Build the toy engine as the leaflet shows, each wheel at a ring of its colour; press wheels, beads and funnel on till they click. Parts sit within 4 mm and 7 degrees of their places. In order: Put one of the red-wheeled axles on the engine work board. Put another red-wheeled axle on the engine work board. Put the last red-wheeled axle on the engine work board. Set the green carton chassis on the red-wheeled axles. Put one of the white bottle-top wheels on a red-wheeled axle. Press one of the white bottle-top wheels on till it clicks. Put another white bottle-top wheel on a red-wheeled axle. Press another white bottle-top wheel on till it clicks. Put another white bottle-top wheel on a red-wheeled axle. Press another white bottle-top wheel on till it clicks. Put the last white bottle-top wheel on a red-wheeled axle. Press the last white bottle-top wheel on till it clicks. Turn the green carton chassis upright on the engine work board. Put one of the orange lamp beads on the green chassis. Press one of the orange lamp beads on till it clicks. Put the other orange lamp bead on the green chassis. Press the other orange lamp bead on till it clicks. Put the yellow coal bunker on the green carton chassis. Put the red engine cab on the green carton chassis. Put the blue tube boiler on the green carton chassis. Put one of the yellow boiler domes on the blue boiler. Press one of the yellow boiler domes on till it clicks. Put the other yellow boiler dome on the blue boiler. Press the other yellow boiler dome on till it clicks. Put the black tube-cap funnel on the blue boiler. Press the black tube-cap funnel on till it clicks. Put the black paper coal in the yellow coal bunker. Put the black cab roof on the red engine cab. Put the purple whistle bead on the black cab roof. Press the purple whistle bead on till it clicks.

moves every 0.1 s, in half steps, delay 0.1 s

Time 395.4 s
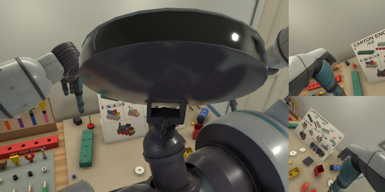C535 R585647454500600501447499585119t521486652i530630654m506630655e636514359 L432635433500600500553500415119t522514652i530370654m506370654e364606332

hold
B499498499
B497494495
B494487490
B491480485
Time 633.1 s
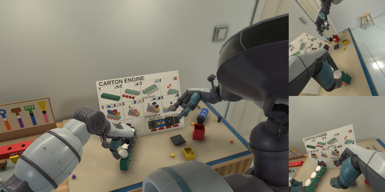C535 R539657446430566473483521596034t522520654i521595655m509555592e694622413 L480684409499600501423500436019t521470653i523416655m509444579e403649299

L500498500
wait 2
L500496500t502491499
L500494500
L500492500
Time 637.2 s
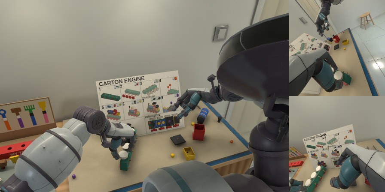C535 R539657446430566473483521596034t522520654i521595655m509555592e694622413 L480683409499600501423500436025t522474653i522410655m509445588e403649299

Lm500500503
hold
Lm500500502
Lt500496500i501506500
Lt500494500i501507500
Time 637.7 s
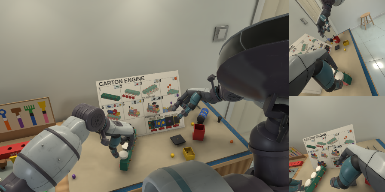C535 R539657446430566473483521596034t522520654i521595655m509555592e694622413 L480681409499600501423500436025t522474653i522410655m509445592e402648299

Li501507500
Lt500495500i501507500
Lt500496500i501507500
Lt500496500i501507500
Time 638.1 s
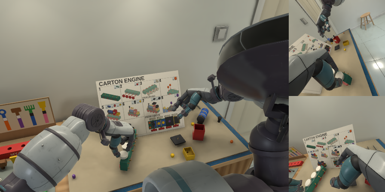C535 R539657446430566473483521596034t522520654i521595655m509555592e694622413 L480681409499600501423500436014t522467653i523419655m509445593e403648299

Lt499495500i500507500
Lt499495500i500507500
Lt500495500i501507500
Lt500495500i501507500
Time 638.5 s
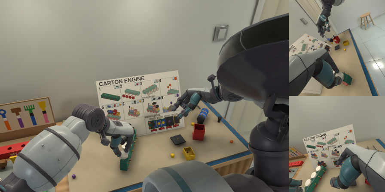C535 R539657446430566473483521596034t522520654i521595655m509555592e694622413 L480681409499600501423500436004t521462654i524428656m509445593e403648299

Lt500494500i501506500
Lt500494500i501505499
Lt500494499
Lt500494500i500501500
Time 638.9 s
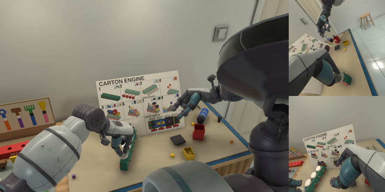C535 R539657446430566473483521596034t522520654i521595655m509555592e694622413 L480681409499600501423500436000t522454653i525435655m509445593e403648299

Lt500495500
Lt500495500
Lt500494498i501507498m500500499
L500502500t500497499i500504499m500500497
L500504500i500503499
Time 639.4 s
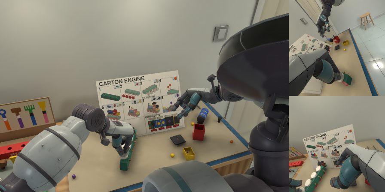C535 R539657446430566473483521596034t522520654i521595655m509555592e694622413 L480681409499600501423500436000t521451654i525435655m509445593e403648299

hold
L500506500m500501500
L500510500t500497499i500501500m500500501
L500514500i500499500m500500502
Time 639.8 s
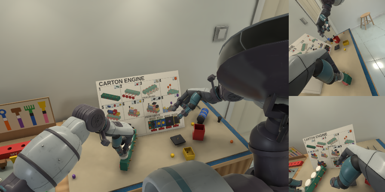C535 R539657446430566473483521596034t522520654i521595655m509555592e694622413 L480682409499600501423500436000t521452654i525436655m509446590e403649299

L498518501t500495499i500502500
L498526501t502481494i503517494m500500499
L498534501t503472489i505527488m500500496
L499536503t501492498i501506498
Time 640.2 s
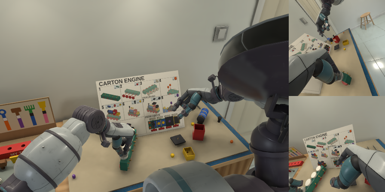C535 R539657446430566473483521596034t522520654i521595655m509555592e694622413 L480683409499600501423500436000t521451654i525436655m509446592e403649298

L499542503t500499499i499499500
L498544504t502483494i502514495m500500499
Lt503475490i504522491m500500497
Lt504472489i505524489m500500496
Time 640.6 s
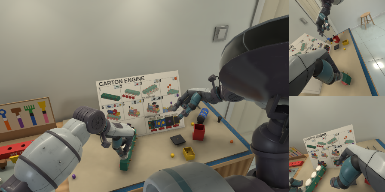C535 R539657445430566473483521596034t522520654i521595655m509555592e694622413 L480683409499600502423500436000t521451653i525438654m509446588e403649299

Lt501496499i500499500
Lt501497500m500500501
L497544502t503476492i503519492
Lt504471488i505524489m500500499
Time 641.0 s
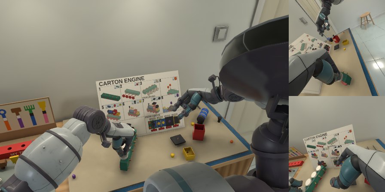C535 R539657446430566473483521596034t522520654i521595655m509555592e694622413 L480683409499600501423500436000t521452654i525437654m509446585e403649299

L498536501t503472489m500500496
L498522501t502479492i500518492
L496510505t505477491i503520491m500499497
L496498505t505478492i503519492
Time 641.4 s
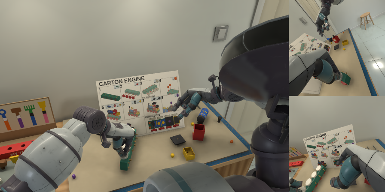C535 R539657446430566473483521596034t522520654i521595655m509555592e695622413 L480683409499600501423500436000t519450653i526438654m509446582e403649299

L498492501
L498492501m500500499
L498498501t503482493i500517493
L499506503t503483494m500501500
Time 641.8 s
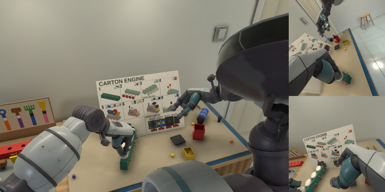C535 R539657446430566473483521596034t522520654i521595655m509555592e694622413 L479682409499600501423500436000t520448653i528437655m509445581e403649299

L501512502t503484494i500516494m500500501
L500516500t505484495i503515495
L500518500t504491497i502508497m500500502
L500524500t503499500i500498500m500501505e500500496
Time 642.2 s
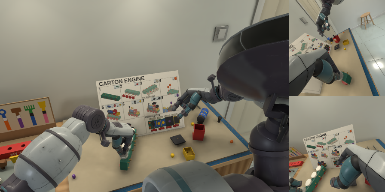C535 R539657446430566473483521596034t522520654i521595655m509555592e694622413 L479683409499600501423500436000t518450653i526437655m509445581e403650299

L500528500m500501507
L497534499m500500507
Lm500500506
hold
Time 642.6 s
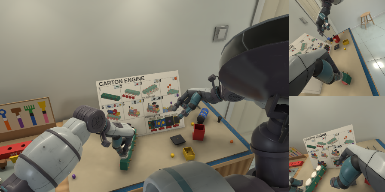C535 R539657446430566473483521596034t522520654i521595655m509555592e694622413 L480683409499600502423500436000t518450653i526437654m509446588e403649299

hold
Lm500500501
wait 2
L498524501
L497512499
L497500499
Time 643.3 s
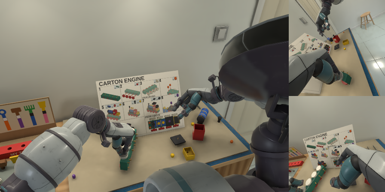C535 R539657446430566473483521596034t522520654i521595655m509555592e694622413 L480683409499600501423500436000t518451653i526437655m509446592e403649299

L497492499m500500501
L500490500
hold
hold
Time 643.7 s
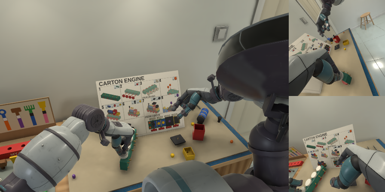C535 R539657446430566473483521596034t522520654i521595655m509555592e694622413 L479681409499600501423500436000t519452654i526437654m509446593e402648299

hold
hold
hold
hold
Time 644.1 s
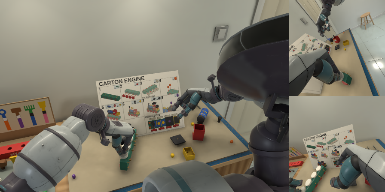C535 R539657446430566473483521596034t522520654i521595655m509555592e694622413 L479681409499600501423500436000t519452654i526437654m509446593e402648299

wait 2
Lt502497499
hold
Li499497501
Lt502497499
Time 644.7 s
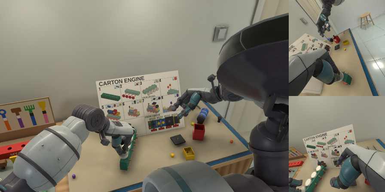C535 R539657446430566473483521596034t522520654i521595655m509555592e694622413 L479681409499600501423500436000t519453654i526437654m509446593e402648299

Li500497501
Lt503496499i501502499m500500499
Lt502495499m500500497
Lt502495499i501504499m500500496
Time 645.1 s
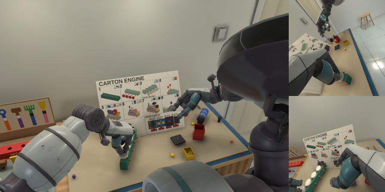C535 R539657446430566473483521596034t522520654i521595655m509555592e694622413 L479681409499600501423500436000t519451653i525434655m509446593e402648299

Lt501496499i500502499
Lt501505500i499495500m500501500
Lt501518500i497482500m500500503
Lt502522500i497474501m500500504
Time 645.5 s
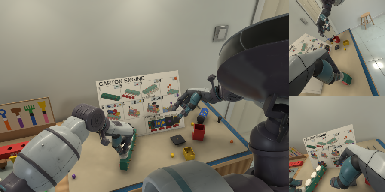C535 R539657446430566473483521596034t522520654i521595655m509555592e694622413 L479681409499600501423500436000t520453653i525435655m509446590e402648299

Li497475500
Li499489499
hold
Li500501499
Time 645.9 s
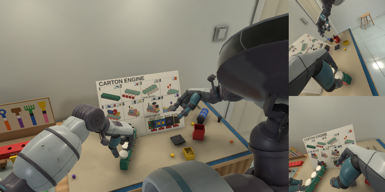C535 R539657446430566473483521596034t522520654i521595655m509555592e694622413 L479681409499600501423500436025t521473653i522410656m509446593e402648299

hold
Lt500499500i499501499
L500502500t500499500
L500512500
L500520500
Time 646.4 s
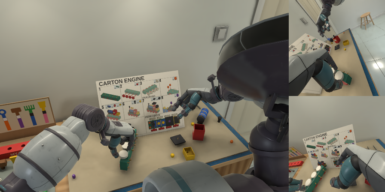C535 R539657446430566473483521596034t522520654i521595655m509555592e694622413 L479681409499600501423500436024t521473653i522411654m509446593e402648299

L500522500
L501518502
hold
L500504500
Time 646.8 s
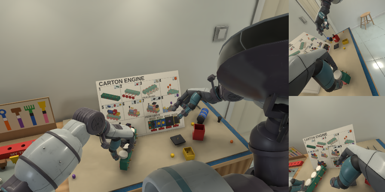C535 R539657446430566473483521596034t522520654i521595655m509555592e694622413 L479685409499600501423500436024t521473653i522411654m509446593e403650298

hold
hold
Lt500498500i500501500
Lt500495500i500504500
hold
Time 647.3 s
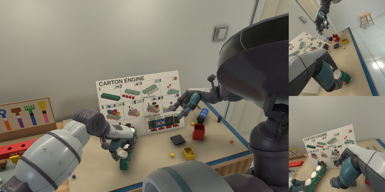C535 R539657446430566473483521596034t522520654i521595655m509555592e694622413 L480686409499600501423500436023t522472653i522412654m509446593e403650298

Lt500495500
Lt500499500i500500501
Lt500496499i500504499m500500498
Lt500494498i501507498m500501496
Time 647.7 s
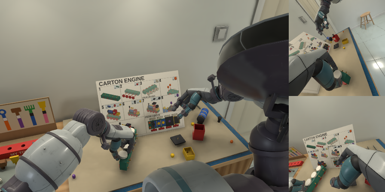C535 R539657446430566473483521596034t522520654i521595655m509555592e694622413 L479686409499600501423500436019t522469653i522413655m509446593e403650298

L500500500i501507498
Lt501493499i501507499m500500496
Lm500500496
Lm500500496
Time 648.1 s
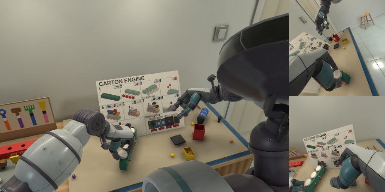C535 R539657446430566473483521596034t522520654i521595655m509555592e694622413 L480686409499600501423500436017t521468653i523415654m509446588e403650298

Lm500500496
L500500500
L500494500m500500496
L500490500
